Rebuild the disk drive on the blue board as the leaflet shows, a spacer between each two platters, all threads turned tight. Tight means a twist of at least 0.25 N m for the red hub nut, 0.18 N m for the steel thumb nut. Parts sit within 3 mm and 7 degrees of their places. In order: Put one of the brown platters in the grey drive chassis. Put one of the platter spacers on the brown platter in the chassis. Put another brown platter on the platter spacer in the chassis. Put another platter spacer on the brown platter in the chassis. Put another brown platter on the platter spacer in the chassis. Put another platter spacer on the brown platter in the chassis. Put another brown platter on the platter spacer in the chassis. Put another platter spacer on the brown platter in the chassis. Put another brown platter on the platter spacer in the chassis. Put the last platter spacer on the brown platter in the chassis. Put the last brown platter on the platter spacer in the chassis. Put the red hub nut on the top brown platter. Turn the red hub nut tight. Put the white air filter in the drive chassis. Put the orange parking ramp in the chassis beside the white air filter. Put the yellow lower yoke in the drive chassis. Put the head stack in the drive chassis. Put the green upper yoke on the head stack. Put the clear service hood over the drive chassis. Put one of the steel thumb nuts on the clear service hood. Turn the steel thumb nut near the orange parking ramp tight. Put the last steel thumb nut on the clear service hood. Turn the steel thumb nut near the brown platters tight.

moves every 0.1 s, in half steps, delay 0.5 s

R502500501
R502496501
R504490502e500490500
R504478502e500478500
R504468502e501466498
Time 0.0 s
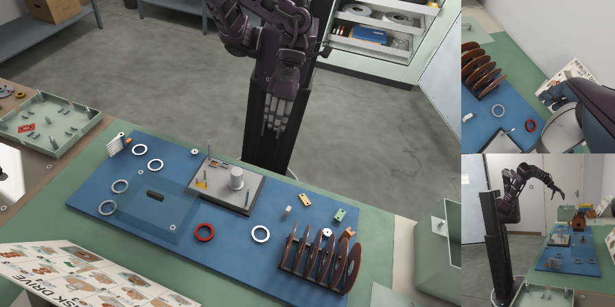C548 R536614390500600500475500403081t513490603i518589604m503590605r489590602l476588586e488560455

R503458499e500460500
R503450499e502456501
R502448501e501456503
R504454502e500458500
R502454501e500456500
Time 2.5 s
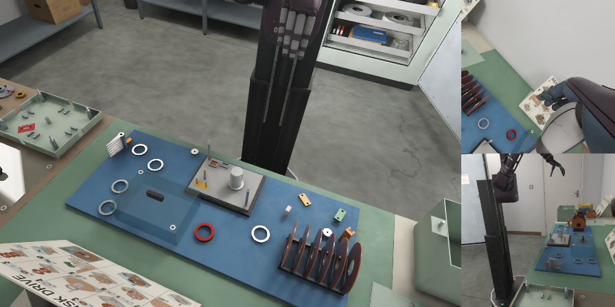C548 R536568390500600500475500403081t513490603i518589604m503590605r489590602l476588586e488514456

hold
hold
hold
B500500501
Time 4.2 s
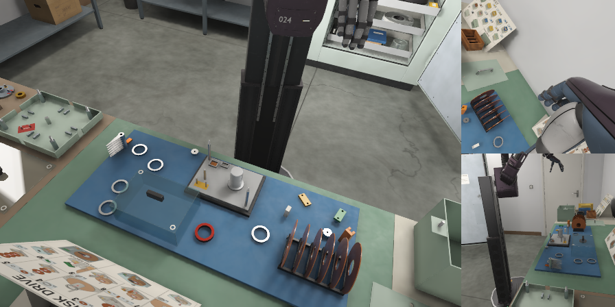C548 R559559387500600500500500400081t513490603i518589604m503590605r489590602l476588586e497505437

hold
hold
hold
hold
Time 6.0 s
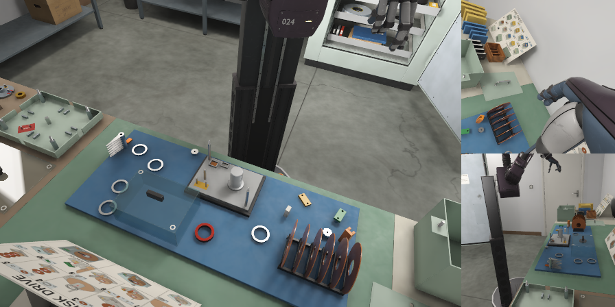C548 R573559387500600500514500401081t513490603i519589604m505590605r491546590l480556590e504505429

R483568465497478501500t500513501i500487500m500488500
R474592452496470500500t500512500i500490500m500488500
R470606446496466500500t500513500i500488500m500488500e459558452
R470610446496464500500t500512500i500488500m500488500e461564452
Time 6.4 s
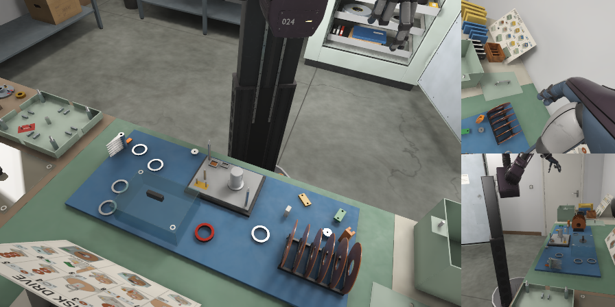C548 R573559387500600500514500401081t513489603i520589604m505590605r491533558l482532553e504505429

R471612449496464500500t500511500i500488500m500488500e462572453
R471610449496464500500t500510500i500488500m500488500e459588452
R470610446496464500500t500510500i500494500m500489500e455600454
R469612443494464499500t500506500i500495500m500494500e457608460
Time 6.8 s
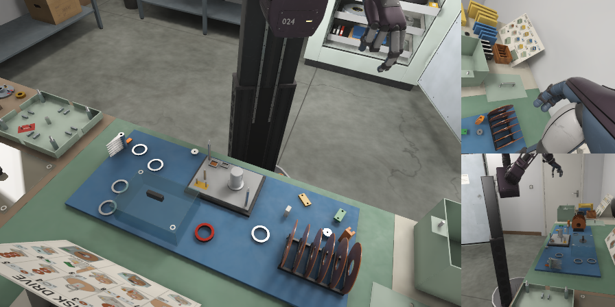C548 R569572381500600498528498404057t513504605i520572605m505575605r492534556l482533550e498512422

R469612445493464501500t500504500m500496500e468602469
R470610446493464501500t500501499m500498499e476604475
R472608447496464500500t501509497i499495498m500495498r500500498l500500499e487598481
R470606446496466500500t500502500i500499500m500499500r500500499l500500499e493600486
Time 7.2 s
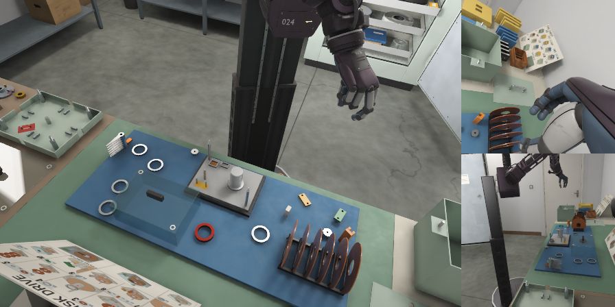C548 R563594369500600496552496414028t513518605i520557606m505559606r492534556l482533550e491527412

R470606446494466499500i500501500m500501501l501500500e501612489
R472602447493468501500m500502501r500500501
R474596452494470499500l500500501
R480584462496476500500
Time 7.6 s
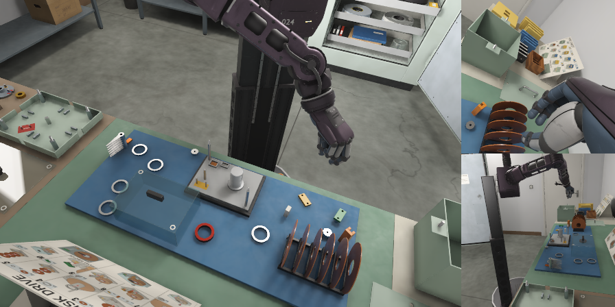C548 R556618357501600493572494431016t513524605i520552606m505552605r492534556l482533550e484548405

R485568475496484498500
R493556486498490499500
R498542495
R501520498
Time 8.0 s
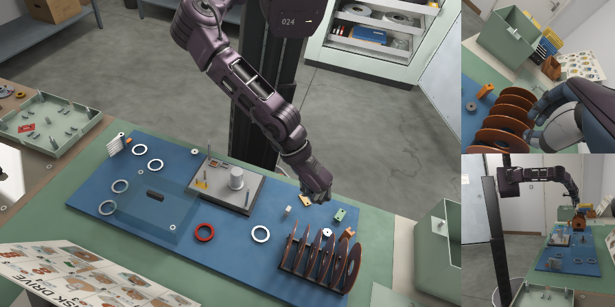C548 R551637348503600491585493448012t513527604i520552605m505551605r492534555l482533550e484570402

hold
R501498503
hold
R501506503
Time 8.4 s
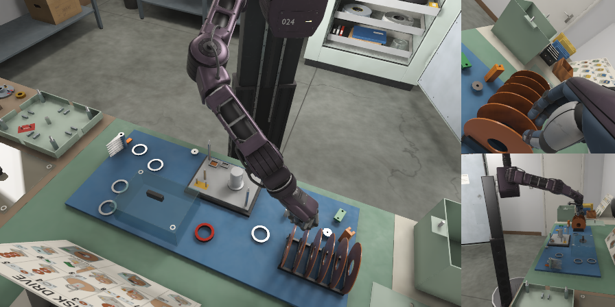C548 R546655340505599489592491463013t513526605i520552605m505552605r492534556l482533550e491589404

R501522503
R501532503
R501532503
R501524503
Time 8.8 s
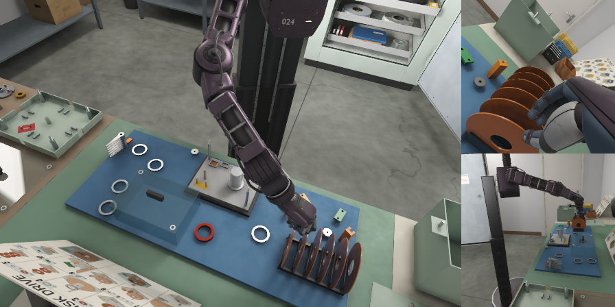C548 R546658339505599489593491463013t513526605i520552605m505552605r492534556l482533550e492592404

R501512503
hold
hold
hold
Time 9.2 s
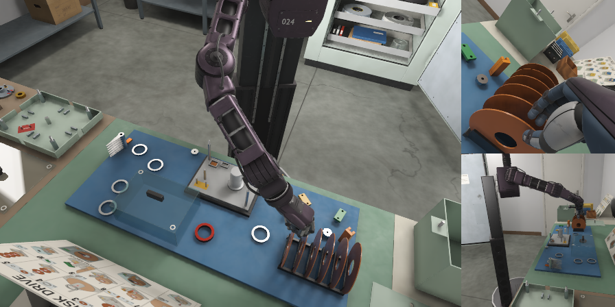C548 R546662339505599489593491463013t513526605i520552605m505552605r492534556l482533550e494594405

hold
hold
R503496504
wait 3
Rt500506500i500495500m500495500
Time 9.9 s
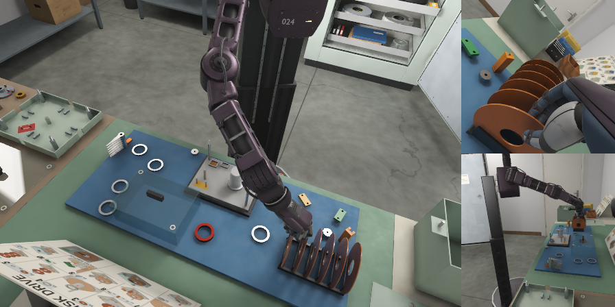C548 R546665339505599489593491463013t513526605i520552605m505552605r492534556l482533550e496597405

hold
Rt500506500i500495500m500495500
Rt500505500i500495500m500494500
Rt500505500i500495500m500495500
Rt500503500m500499500
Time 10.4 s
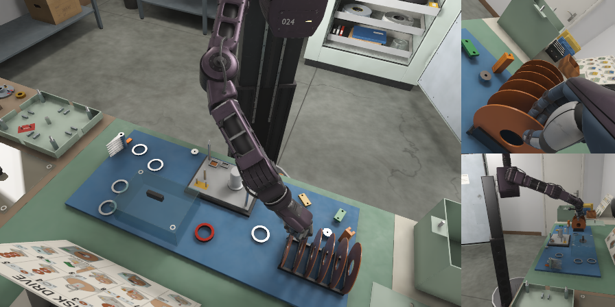C548 R546665339505599489593491463013t513526605i520552605m505552605r492534556l482533550e496597405

Rt501510496i499497498m500497497r500500499l500500499
R501500503t502519491i498493496m499492495r500500497l501500498
Rt503524487i497490494m499489493
Rt503522489l501500498
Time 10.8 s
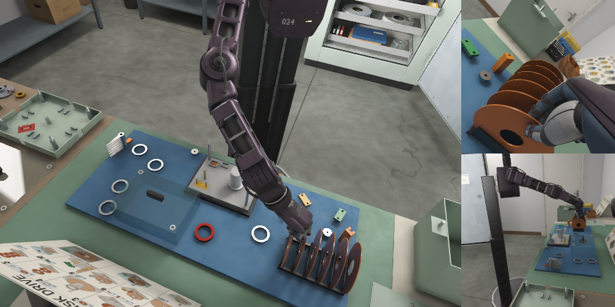C548 R546665339505599489593491463000t513533605i520546606m505545606r492534556l482533550e496597405

Ri498488495m499488493r500500498l501500498
Rr500500498
Rr500500498l500500498
hold
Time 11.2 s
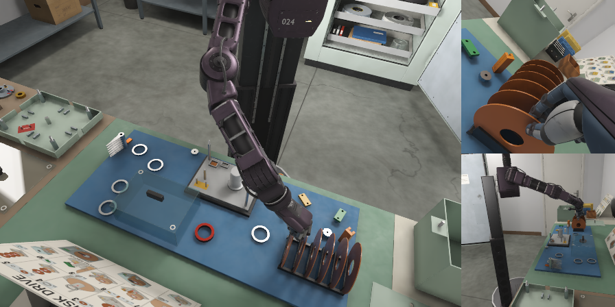C548 R546665339505599489593492463000t513535604i520545605m505545605r492534554l482533549e496597405

Rm502489494r500500498l500500498
R501484503
R503452504e470460493
R500422504496500503500t502522489r500501498l500501498
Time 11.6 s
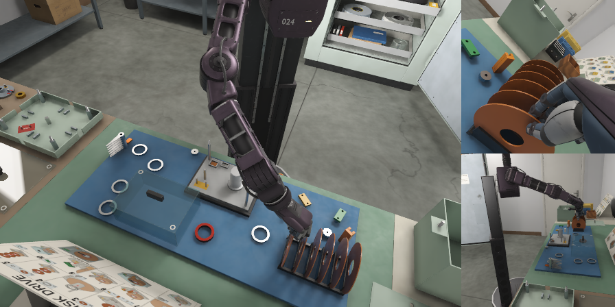C548 R546665340505599489593491463000t513536604i521544605m502544605r492534552l483533547e496597405

R497408512494496504500
R492414521488490507500
R488438534481484513500
R481460544471476519500m502488494r499501499l500501499
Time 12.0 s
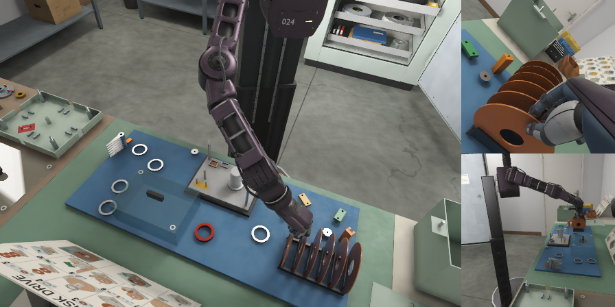C548 R546663340505599489593491463000t513535604i521544605m502544605r492534550l482533545e495596405

R476478555465470523500e452438513
R473490560461466526500e454444518
R473498567460464528500e450474525
R472504569461464530500t501522489i496488494m499489493r500501500
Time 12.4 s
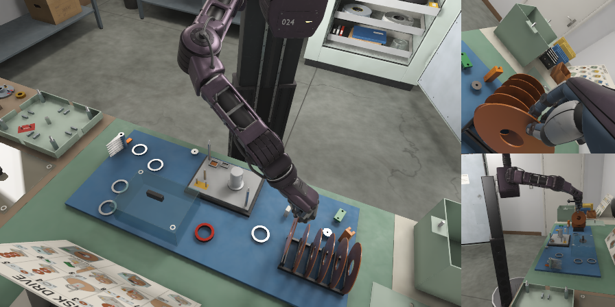C548 R545646342501598482594493468000t513535604i521544605m502544605r492535548l482534543e485583404

R471506566463464536500
R470508563464464538500
R471508561465464541500t501523489i494490495m497489494
R471510561467464542500
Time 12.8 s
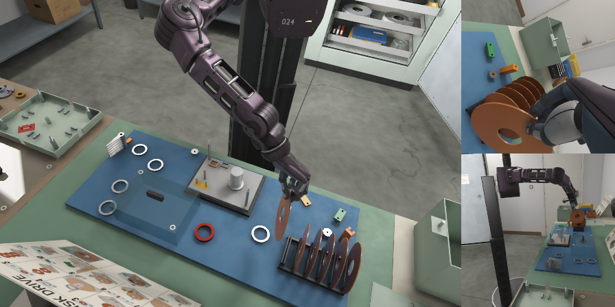C548 R539642352492590457599504489000t513535604i521544605m505544605r491535547l482535543e474570407

R469508561467464542500
R468510562468464540500t503523489i497490496m500487493
R466510561467464542500
R466510561467464542500
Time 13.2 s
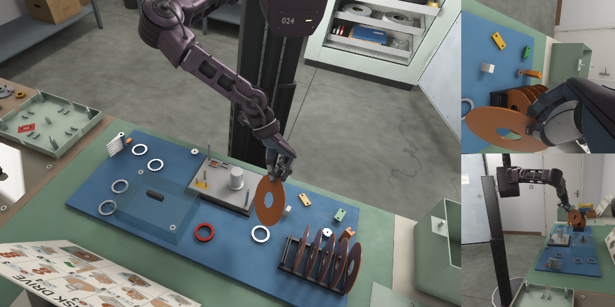C548 R533643363487575435597524508000t513535604i523542604m508545605r491536547l482535542e464572413

R469510561468466540500i496489495m498490494
R467510560469466541500e470530539
R464512561473466547500e470536544
R465512559477466549500e474536545
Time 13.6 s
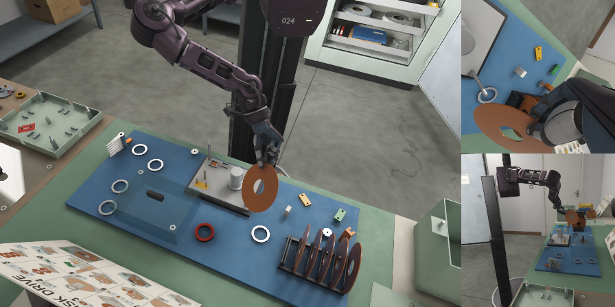C548 R525645376489550414578558523000t513535604i520544605m505544605r491536547l482535542e458575419

R468514558479468550500e477534544
R470520554480470546500e480532542
R473522547483474541500e484528539
R477534538486478533500e490532535
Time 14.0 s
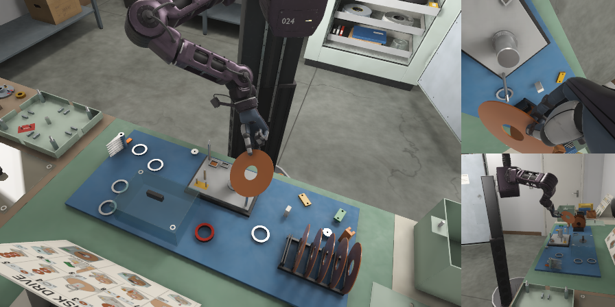C548 R518646388501527404551583524000t513535604i517544605m506544605r491536547l482535542e453579425

R484552528490484526500e501536521
R491564520493490519500
R498564510
R501548503
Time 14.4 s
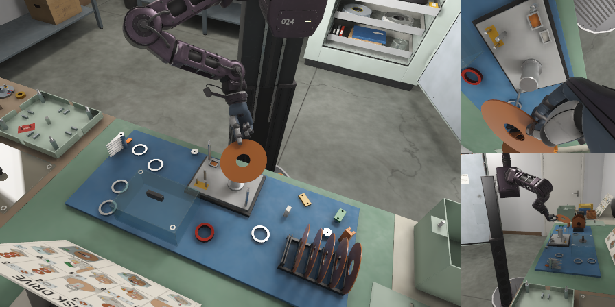C548 R512649400516515402515597518000t513535604i517544605m506544604r491536547l482535542e447586434

R502524501
R502506501
hold
hold
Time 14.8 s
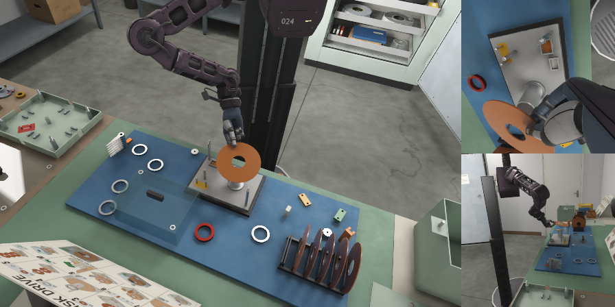C548 R508658405523512404498599512000t513535604i517544605m506544604r491536547l482535542e448593438

Rt501523488i500489495
R503500499
hold
R503500499
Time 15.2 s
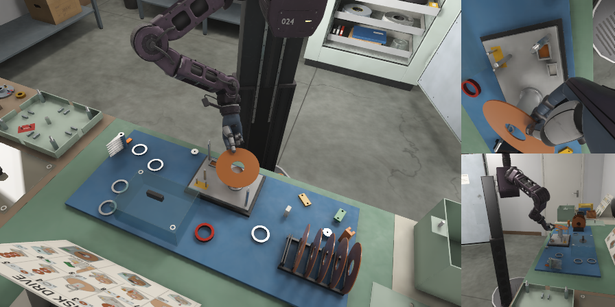C548 R508665405523512404497599512000t513535604i517544605m506544604r491536547l482535542e450597437

R503500499
hold
hold
R504510502
